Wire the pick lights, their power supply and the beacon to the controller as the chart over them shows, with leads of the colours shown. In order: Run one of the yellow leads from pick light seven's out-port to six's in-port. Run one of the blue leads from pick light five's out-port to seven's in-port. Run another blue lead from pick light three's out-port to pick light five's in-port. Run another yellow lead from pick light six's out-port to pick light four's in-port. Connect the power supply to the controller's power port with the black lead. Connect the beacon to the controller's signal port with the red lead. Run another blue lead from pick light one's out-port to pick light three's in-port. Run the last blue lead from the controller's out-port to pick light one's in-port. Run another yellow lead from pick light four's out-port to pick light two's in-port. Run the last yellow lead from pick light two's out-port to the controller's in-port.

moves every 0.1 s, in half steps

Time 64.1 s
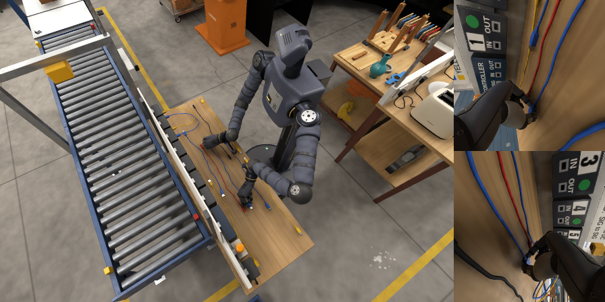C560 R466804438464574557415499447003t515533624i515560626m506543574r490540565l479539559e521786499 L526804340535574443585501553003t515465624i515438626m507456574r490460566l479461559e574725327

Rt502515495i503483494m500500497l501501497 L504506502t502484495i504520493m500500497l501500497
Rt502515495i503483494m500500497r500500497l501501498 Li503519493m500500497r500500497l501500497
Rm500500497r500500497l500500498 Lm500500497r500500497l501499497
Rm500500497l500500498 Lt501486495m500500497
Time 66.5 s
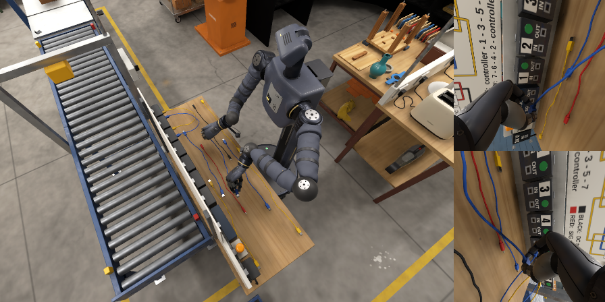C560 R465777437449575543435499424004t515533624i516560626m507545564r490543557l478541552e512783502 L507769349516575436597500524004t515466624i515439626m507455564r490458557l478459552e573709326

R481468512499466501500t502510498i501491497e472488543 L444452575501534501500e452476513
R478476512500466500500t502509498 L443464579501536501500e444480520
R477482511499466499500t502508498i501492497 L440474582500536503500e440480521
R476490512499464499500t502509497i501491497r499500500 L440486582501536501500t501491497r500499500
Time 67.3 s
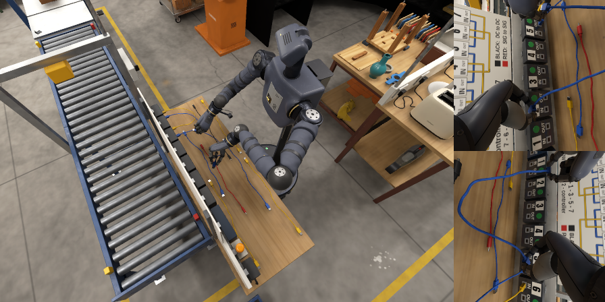C560 R454772440435575510483498401003t516534624i516559626m507545563r490543556l478542551e503777524 L480761383480575437596501471003t515466624i515439626m507455564r490457557l478459552e549704336

R473514506499464499500t501516495 L455530565501538501500t501486496i502514495m500500499l500500499e468514519
R473518504497464500500 L460536557501538501500t502485495i503515495e478520512
R473522504497464500500 L468542547501538501500t502483494i503517494r500499499e486522511
R474522502497462500500 L472542538501538501500
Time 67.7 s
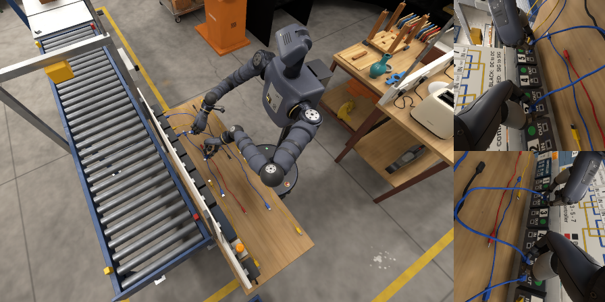C560 R448776440435575491510497401003t516534624i516559626m507545563r490543556l478542551e500772535 L471769397463575446584502445003t515465624i516440626m507455563r490457556l478459551e543708340

R475524499499462499500 L478544532501538501500
R476524498500464500500 L484544524503538503500t502485495
R479522495497464500500 L488544514501538501500
R479520495497466500500 L486540500501534501500
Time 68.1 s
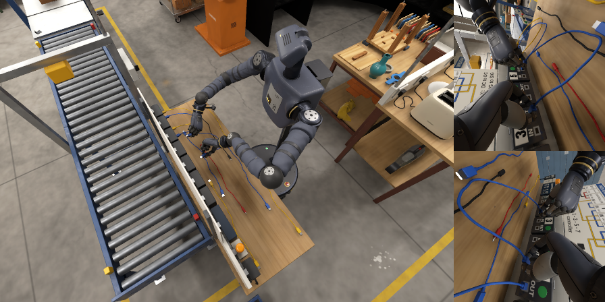C560 R443781439440575473537496407003t516534624i516559626m507545563r490543556l478542551e496766540 L466778403448575459565503424003t515465624i516440626m507455563r490457556l478459551e544712339

R478518494499472499500 L478536491501530501500
R476514490500482500500t501514495i502486495 L472528485501520501500e504496496
R474508484500492500500t501509497i501491497e486490477 L469516482e496494504
R476504484t501507498i501493498l501500501 L472506482t502489497i502512496e493494504
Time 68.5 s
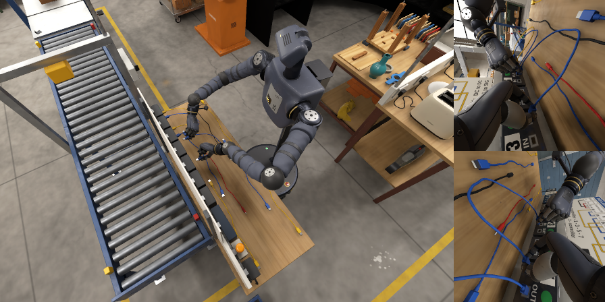C560 R438784437445575464550496414003t516534624i516559626m507545563r490543556l478542551e492764537 L460784401442575468552504415003t515465624i516440626m507455563r490457556l478459551e544713339

R481502485m500500501r500499501e492496480 L478502485t501493498i501508498e496496504
R489500491 L488500490m500500501r500500501l501500501e497500503
R494496497t500508498 L494496497500500500500e499498501
Li501509497r500501501
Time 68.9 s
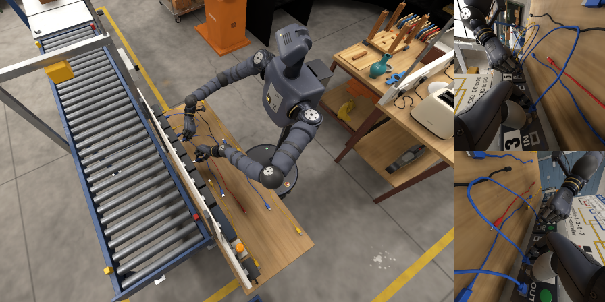C560 R435784435445575464550496414004t516533624i516560626m507545564r490542557l478542551e491763534 L457784399442575468553504415004t515465624i516439626m507455563r490457556l478459551e543712339

hold
L500500500
R499500499500498500500 L497500497499500499500
R493498496501494501500 L493500496499500496500
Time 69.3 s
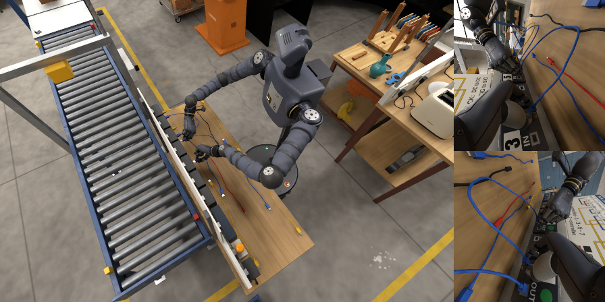C560 R435784435445575464550496414004t516533624i516560626m507545564r490542557l478542551e491763534 L457784399442575467553504415004t515466624i515439626m507455563r490458557l479459552e543712340

R490498496 L492498497
R490500496501498501500 L493498496
R493500496 L492498494
R493498496 L492500494
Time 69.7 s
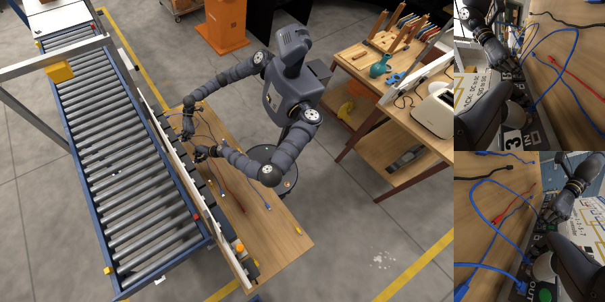C560 R433784434445575463553497415004t516533624i516560626m507545564r490542557l478542551e490762532 L455784398444576467553502415004t515466624i515439626m507455563r490458557l479459552e542710340

R494498497 L496500496
R497500497 L497500497
hold
hold
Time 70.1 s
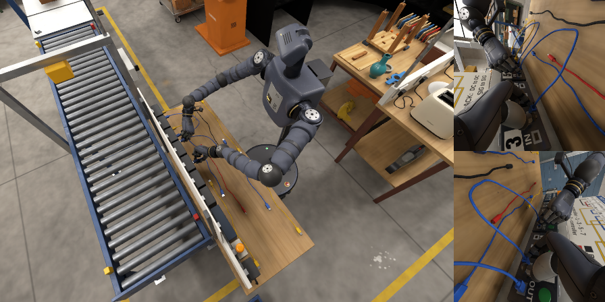C560 R432784433445575463553497415004t516533624i516560626m507545564r490542557l478542551e489762532 L454784397444576467552502415004t516466624i515439626m507455563r490458557l479459552e542710341

Rt501509497i501491497 Lt500490497i501509497
Rt501515495i502485495m500500501r500500501l500499501 Lt501484495i503516495m500501501l500500501
Rt502524491i504476490 L499502499t502475490i505524490
R494500497t501519493i503480492m499500500r500500499l500500499 L494502494t503468485i506532485
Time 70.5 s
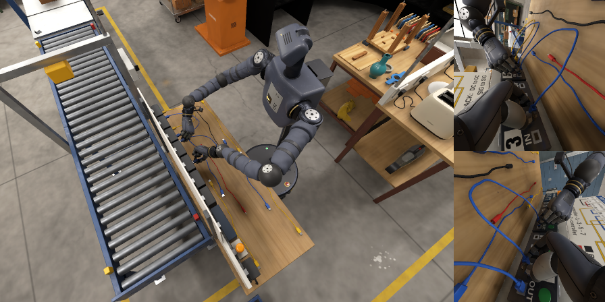C560 R432784433445575463553497415003t516534624i515559626m507545564r490542558l478541552e489762532 L454784397444576467552502415002t516465624i515440626m507456564r490458557l478459552e542710341

R489500494m500500499r500501499 L490502493t502475490i505525490m500499499r500499499l500500499
R485502493t501522491i504477490 L486502488i505525489
R480504491t502526489i505473488 L482504484t502473488i506529487
R479504490t502529487i504470485r500500499 L481504483t502469485i506532484
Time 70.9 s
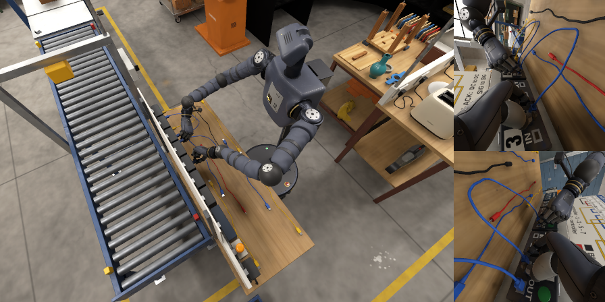C560 R431784433445575463553497415002t518535624i520559626m507545563r490543556l478541551e488762530 L453784396444576467552502415002t516464624i515440626m507455563r490457556l478459551e541710341

R479504490t501532485i502467482 L478504480t502466483i507535482
R476504490t502534483i506464480 L477506475t502465481i507536480
R472506488 L474506475t502465482i507537480
R469506488i507464480 L472508474t502466482
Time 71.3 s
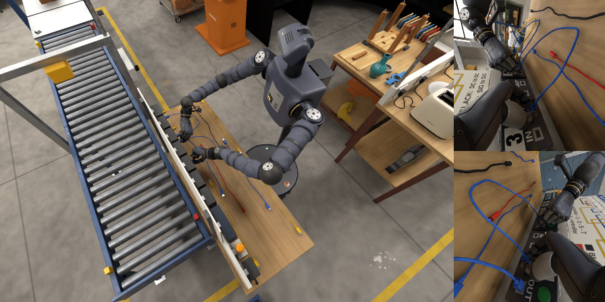C560 R430784432445575463553497415001t518536624i516559626m507545563r490543556l478541551e488761528 L452784395444576468552503414001t517463624i516440626m507455563r490457556l478459551e541709342

R469506488 L474506475
R473504489 L474506475497498500500
hold
R473506489
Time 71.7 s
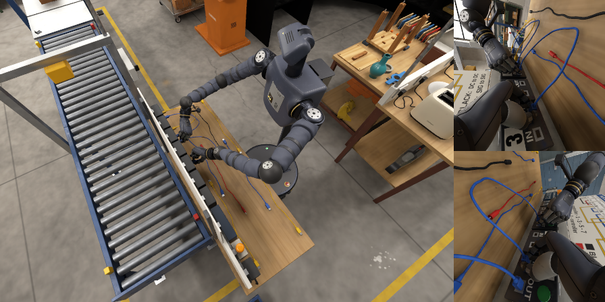C560 R429784432446575463553497416001t519535624i516559626m507545563r490543556l478541551e487761527 L451784395444576468551502414001t518463624i516440626m507455563r490457556l478459551e540708342

hold
R476506490 L478506477
R487504495500500500500 L488504487500498500500
R497500500 L499502499500500500500
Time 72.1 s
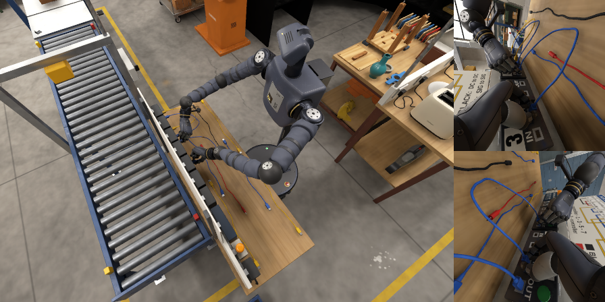C560 R429784432446575463554497416002t518535624i516559626m507545563r490543556l478541551e487761528 L452784395444577469551502414001t517464624i516440626m507455563r490457556l478459551e540708342

R503500503 L504500502
R506500503 L506500503
Lt505466482i508537479
R504498502t503528487i506470485m500501499l500501500 L504498502t504469485i507535482m500500499r500500499
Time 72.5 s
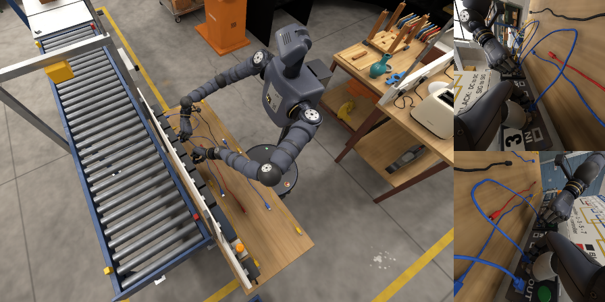C560 R430784432446575463554497416002t517535624i516559626m507545563r490543556l478541551e488761529 L452784396444576468551502414001t516464624i515440626m507455563r490457556l478459551e541709341

Rt502520492i504477490m500501498r499501499l500501499 Lt504474488i506530486l500499499
Rt502518494i504480492 Lt504470486i506533484
Rt501515495i502483494m499500500 Lt503476489i505527488
Rt500506498i499494498m500500501r500499500l500500501 Lt501491497i501510497l500501501
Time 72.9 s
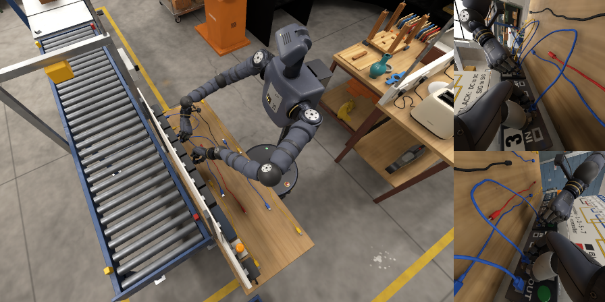C560 R430784432446575463553497416003t516534624i516559626m506545562r489544555l478542550e488761530 L452784396444576468551502414002t516464624i516439626m507455562r490457556l478458550e541709341

Rt500500499i499501500r501499501 Lt500501500i499499500
Rt501499500i500502500 Lt500502500i499498500
Rt501498500i499503500 Lt500503500i500497500
Rt501497500i499504500 Lt501503500i500497500
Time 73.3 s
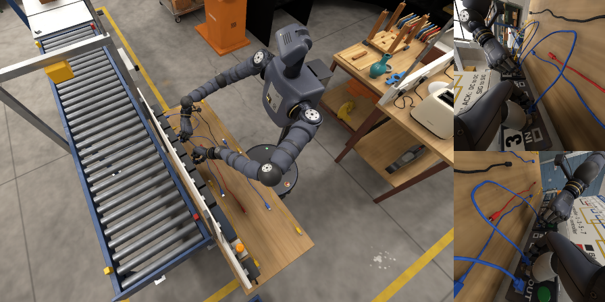C560 R430784432446575463554497416008t517531624i516563626m507546563r490543556l477542551e488761530 L453784396444576468551502414007t515467624i515436626m507455562r490457556l477459551e541709341

Rt499496500m500500502r500499502l500500502 Lt500505500i500496499m500502504r500503503l501500501
Ri500502499m500497505r500498506l501498504 Li500499499m499501507r500502506l501502505
Rm499498508r500499504l501497506 Lm499501505r500501505l501501504
Rm499499504r499499503l501499503 Lm500502504r500500503
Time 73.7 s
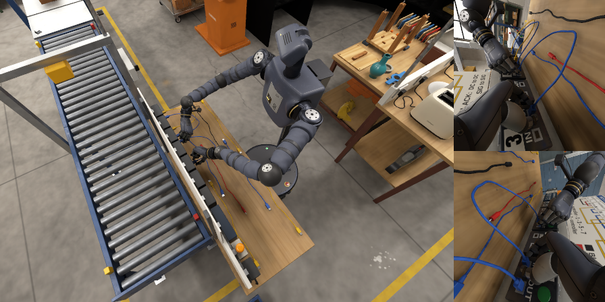C560 R430784432446575463554497416011t516528624i515565625m506543569r490541561l478540556e488761530 L453784396444576468551502414011t515471624i515434625m506457568r490459561l478460555e541709341

R501498501t499500500m500500502r499500502l500500502 L501498501m500500505r500500502l501501503
R508490506m500500502l500500502 L508490506r500500502
R518480510r500500502 L518478510m500499504r500500502l501501503
R528468518m500500502r500500502 L528468518r500500502l500500502
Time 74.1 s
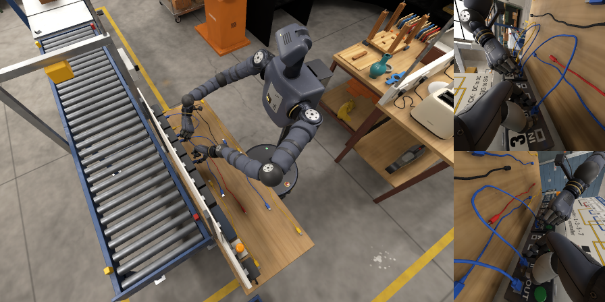C560 R433781434446575463553497416011t515528624i515566625m506543571r490541563l478540558e489761532 L455781397444576468551502414011t515472624i515434625m507457573r490459563l479461558e542707340

R535460522t500498500i499502500m500500502r500500502l501500501 L536462521t500502500i500499500r500500502
R540458525m500500502r500500502 L540460525r500500502e513468493
R543462525i500501500m500500502 L543460528
R542466524m500501502l500499501 L542464527r500501501
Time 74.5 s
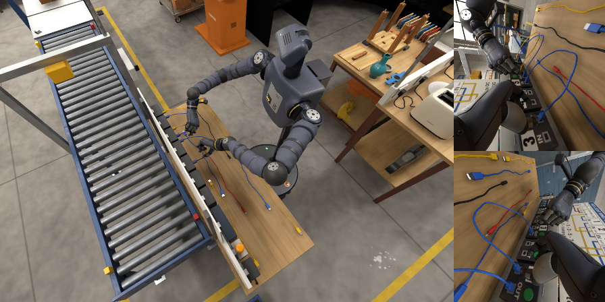C560 R442772439445575463553497415014t515526624i515568625m506543573r490541565l479540559e490759539 L464772403443576468551502414013t515473624i515433625m507457574r490459566l479461559e545702339

R539470524r500499501 L539468524
R535474522 L535474519
R529478519 L529480516
R517488509 L517488512
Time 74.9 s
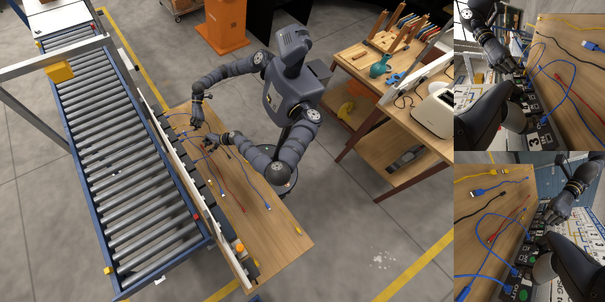C560 R448767443445575463553497416014t515526624i515568625m506544574r490540566l478539560e492758546 L471767407443576468551502414013t515473624i515433625m507457574r490460566l479461559e547699338

hold
L500500500
R500500500
hold
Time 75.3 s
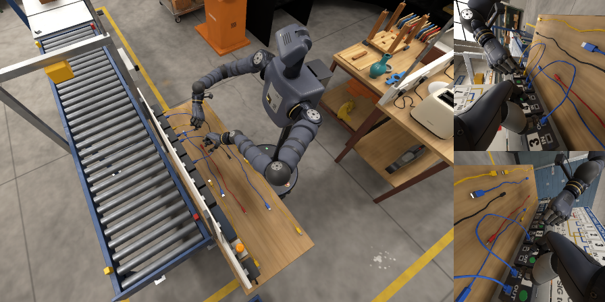C560 R449767444446575463554497416014t515526624i515568625m506544574r490540566l478539560e492757546 L471767407444576468551502414013t515473624i515433625m507457574r490460566l479461559e547698338

B500500501
B500500509
B500500523
R499500496 L500500497 B500500539
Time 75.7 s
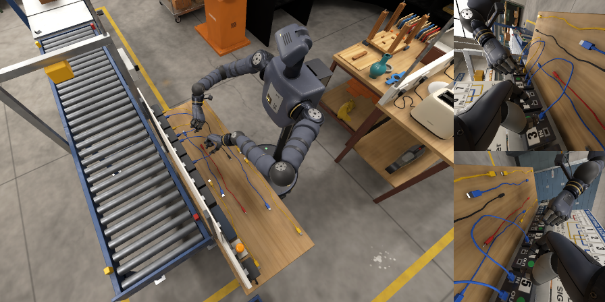C560 R450767438447575460557497418014t515526624i515568625m506544574r490540566l478539560e490757544 L474767403445576466555502416013t515473624i515433625m507457574r490460566l479461559e551698337

B500500553
L503500494 B500500563
R503500497 B500500569
B500500570
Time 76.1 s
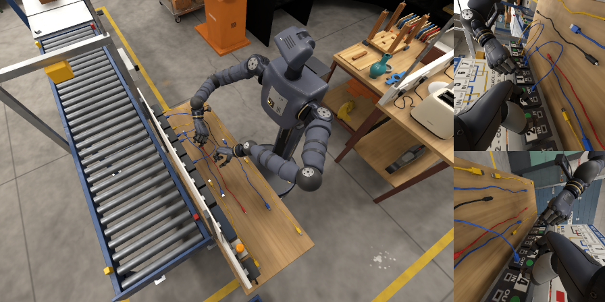C560 R458767411456575451572497431014t515526624i515568625m506544574r490540566l478539560e477757524 L488767381453576456570502428013t515473624i515433625m507457574r490460566l479461559e575698332

B500500567
B500500559
B500500549
B500500535
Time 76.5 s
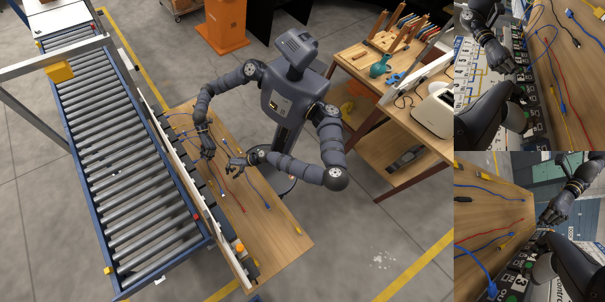C560 R469767390465575445583497444014t515526624i515568625m506544574r490540566l478539560e468758503 L504767366461576449581502441013t515473624i515433625m507457574r490460566l479461559e600698332

B500500519
R498498504 L497500503
R497500506 L496500504
hold
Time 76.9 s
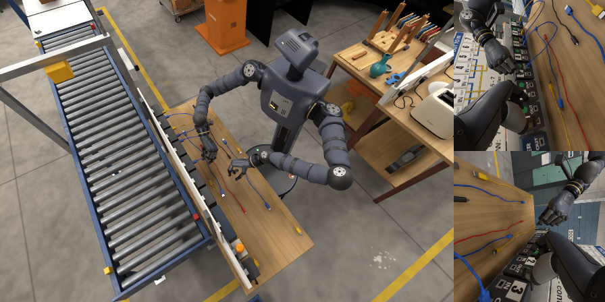C560 R470767389466575444584497445014t515526624i515568625m506544574r490540566l478539560e467757500 L506767365462576448582502443013t515473624i515433625m507457574r490460566l479461559e604699333

hold
hold
R503502497500516500500 L506498492500494503500
R507504496500530500500 L509496483500490503500
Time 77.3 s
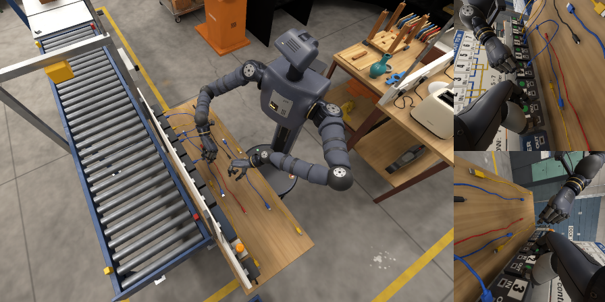C560 R470767388462575447579497439014t515526624i515568625m506544574r490540566l478539560e467758500 L506767363462576447584503445013t515473624i515433625m507457574r490460566l479461559e604699333

R511504495499534501500 L516496468500488503500
R513506490499536501500 L522496454501488504500
R514508486499536501500 L528498440501488504500
R517510483499536501500 L531500429501488504500
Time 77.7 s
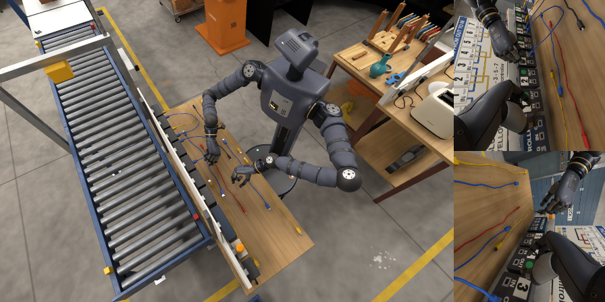C560 R473769387448575458560497420014t515526624i515568625m506544574r490540566l478539560e471763497 L511766352465575444588506453013t515473624i515433625m507457574r490460566l479461559e613701332

R517512483499536501500 L535502417500488503500e562500502
R516512482499536501500 L536504413500488503500e559498504
R515514481500536500500 L535504409501488504500
R515516481499536501500 L535506406501488504500
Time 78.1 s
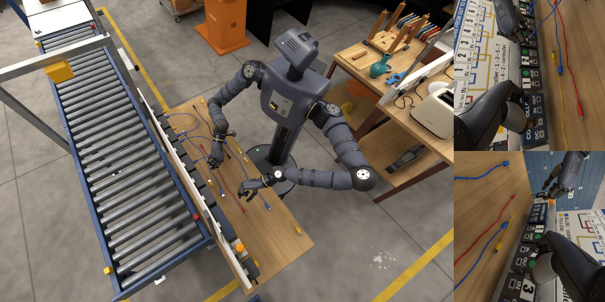C560 R475771383440575471540496408014t515526624i515568625m506544574r490540566l478539560e478771487 L518767336468575442591508460013t515473624i515433625m507457574r490460566l479461559e626701332

R513516479499536501500 L536510405500488503500
R512516478499536501500 L536510405500488503500
R512516478499534501500 L533512405498488504500
R509518478499534501500 L529514406498486504500
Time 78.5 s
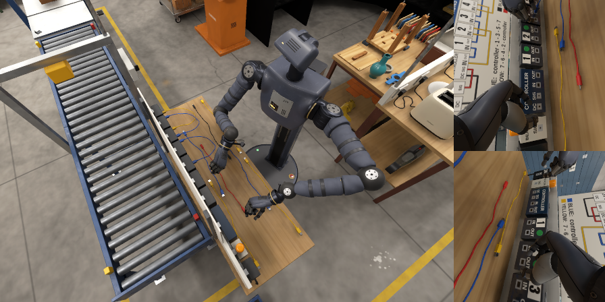C560 R478775379434574489511495401014t515526624i515568625m506544574r490540566l478539560e487776477 L527770312472574439595511469013t515473624i515433625m507457574r490460566l479461559e636704334

R509518478500536500500 L526518409501486504500
R506518478500536500500e528502448 L525518413501488504500
R503518477499536501500e514492451 L522522418500488503500
R502518479500536503500e518492452 L517522423500488503500
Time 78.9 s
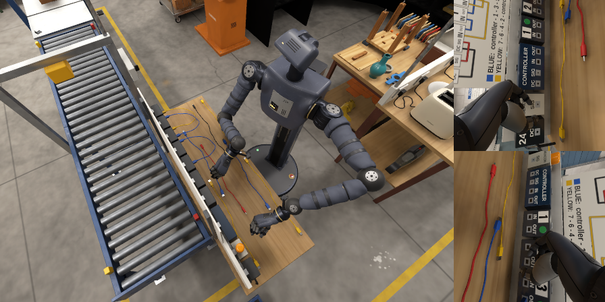C560 R479780375433574507483494402014t515526624i515568625m506544574r490540566l478539560e494777466 L532774293476574437597514479013t515473624i515433625m507457574r490460566l479461559e637706334

R500518480499536501500 L512524428500488503500
R498518480499536501500 L509524434500488506500
R496518482500534500500 L507526444500488506500
R495518483500534500500 L503528451500488503500
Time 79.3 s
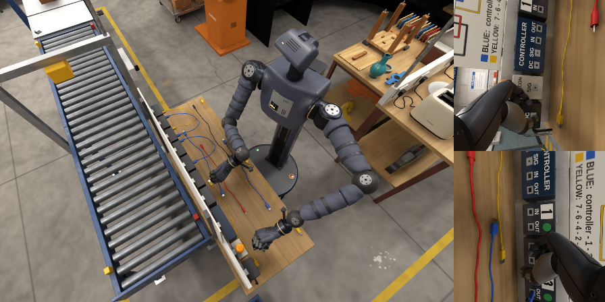C560 R479784371437574524458494410014t515526624i515568625m506544574r490540566l478539560e501776456 L534780279479573435598517487013t515473624i515433625m507457574r490460566l479461559e634712333

R493518484499536501500e517482457 L498528458500486503500
R492520486499536501500e503472456 L495528463498486504500
R490520487499536501500e500468456 L495528472498488504500
R492520488499534501500e502470459 L495528477501488504500
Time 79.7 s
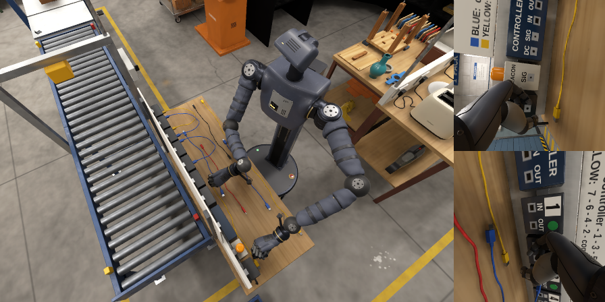C560 R477788369445574540435492425014t515526624i515568625m506544574r490540566l478539560e503771446 L533786272483573434598519497013t515473624i515433625m507457574r490460566l479461559e631720333

R492520491499528499500e499472467 L495530483500490503500
R492520494499520499500e496476476 L493530487500494503500
R493520496e493486487 L493528493499496501500
R496520498500502500500e494494497 L496522496
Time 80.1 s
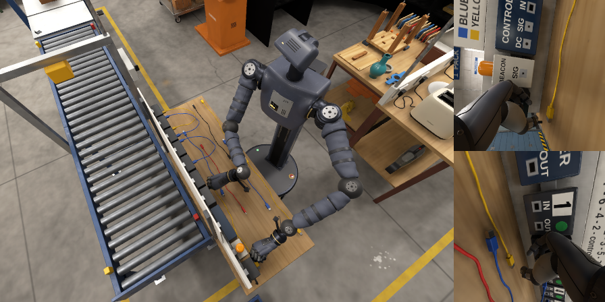C560 R476793367451574546426492433014t515526624i515568625m506544574r490540566l478539560e502766440 L532793269486573433598521502013t515473624i515433625m507457574r490460566l479461559e627727334

R499512501e496498501 L500512500
hold
hold
R500500500
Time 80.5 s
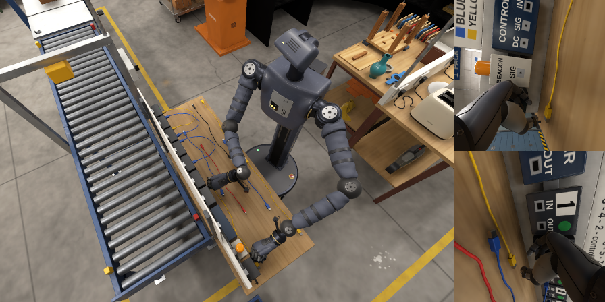C560 R476794367451574546426492433014t515526624i515568625m506544574r490540566l478539560e502766440 L532793269486573433598521502013t515473624i515433625m507457574r490460566l479461559e627729334

R500504500 L499502499
R497516503500502500500e493498501 L500516494500502500500
R494528506e484496504 L500528492501504501500
R493534507500502500500e484494504 L500534492500504500500
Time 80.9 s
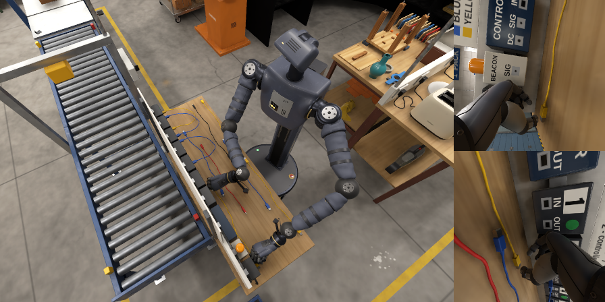C560 R475798368451574546425492434014t515526624i515568625m506544574r490540566l478539560e500765441 L532797267484573433598521500013t515473624i515433625m507457574r490460566l479461559e626731334

R496534504e487494504 L500532494
R497528503e490494501 L500528497500502500500
R499520501499500499500e494496500 L501522499
R500512500 L500510500
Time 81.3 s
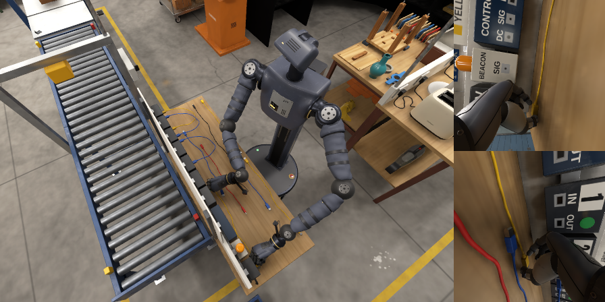C560 R474803368452574546425492434014t514526624i515568625m506544574r490540566l478539560e498764441 L532803267483573433598521499013t514473624i515433625m507457574r490460566l479461559e624736336

hold
L500502500
Rt501503500i499497500 Lt501498501i500504500
Rt501504500i500491500 Lt501497501i500505500
Ri500496500e493494498 Lt501497501i500505500
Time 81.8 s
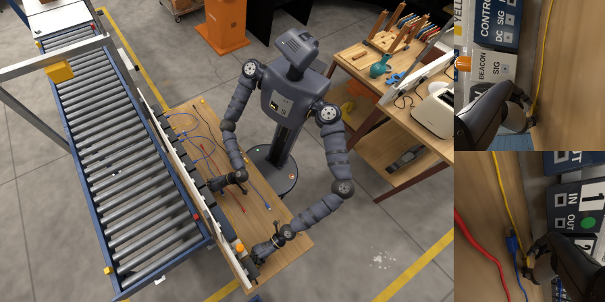C560 R475804369452574546425492434011t513528624i515564625m506544574r490540566l478539560e498764441 L532803267484573433598521499010t513472624i515436625m507457574r490460566l479461559e624736336

Rt502504500i501495500 Lt501495500i500505500
Rt502504500i500497500 Lt502494500i500501500
Ri500497500 Lt502495499i501504499
Rt502502500i500499500 Lt502491497i501509497m500500497r500500498l500499498
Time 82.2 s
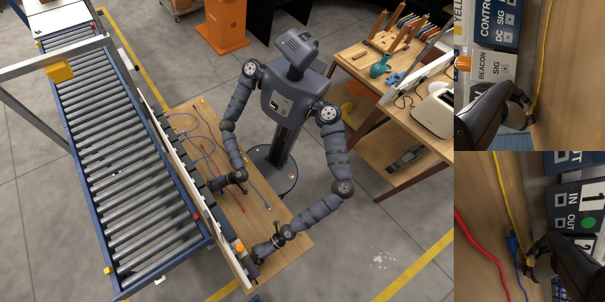C560 R475804369452574546425492434006t513531624i515560626m506544574r490540566l478539560e498763441 L532803267484573433598521499007t513469625i515437626m507457574r490460566l479461559e624736336

Rt502504499i501495498m500500499 L497502500t503490496i502512496r500500497l501500497
Rt502509498i501490497m500500497r500500497l501501498 Lt502494498i501507498m500500497r500500497l501499497
Rt503513496i502487495 Lt502495499i501504499m500500497r500500497l501500498
Ri502489496m500500497r500500497l501501497 Lm500500497r500500497l500500498
